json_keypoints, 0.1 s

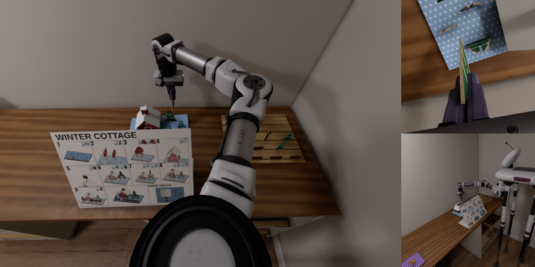R 836 125 161, -1 0 -100, 1 100 0, 2. Base. Head 0 53. Camera 244 0 664, 61 0 -80, 0 -100 0
{"arm": {"points": [837.1, 125.3, 281.4, 836.3, 113.9, 161.5, 836.5, 136.1, 161.4]}, "base": [0.0, 0.0, 0.000], "head": [-0.001, 0.920]}

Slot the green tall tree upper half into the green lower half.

{"arm": {"points": [836.1, 147.4, 278.4, 836.2, 137.1, 158.5, 834.7, 157.0, 158.4]}, "base": [0.0, 0.1, 0.000]}
